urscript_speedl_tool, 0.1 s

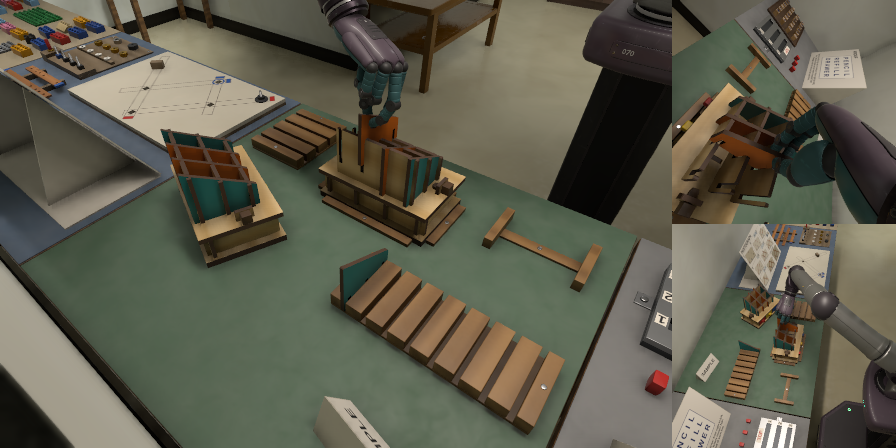R 49 324 572, -12 97 -20, 76 -4 -65, 0, tips 14 39 124, 25 54 126, 6 55 125, -10 42 56, -22 42 51. Base. Camera 1277, -2 69 72, 100 2 0

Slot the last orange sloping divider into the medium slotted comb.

speedl(in_tool([0.003, 0.002, 0.025, 0.00, 0.00, 0.00]), a=5)
rq_move(254)
set_thumb([0.000, 0.000, 0.000])
set_index([-0.004, -0.013, -0.008])
set_middle([0.000, 0.000, 0.000])
set_ring([0.000, 0.000, 0.000])
set_little([0.000, 0.000, 0.000])
set_base([0.000, 0.000, 0.00])
